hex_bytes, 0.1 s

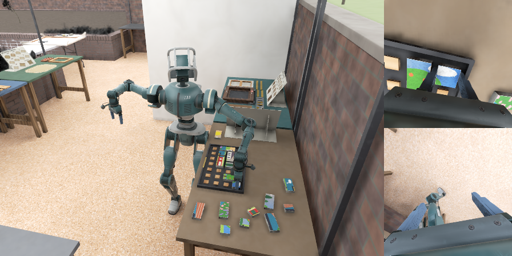R -580 940 1753, 1 100 1, -71 0 70, 110. L 270 1135 1245, -1 100 -1, -22 -1 -98, 49. Base. Camera 1983, -1 50 86, 100 1 0

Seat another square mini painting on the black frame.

8008008008008008000008008008008008008006B7800800800
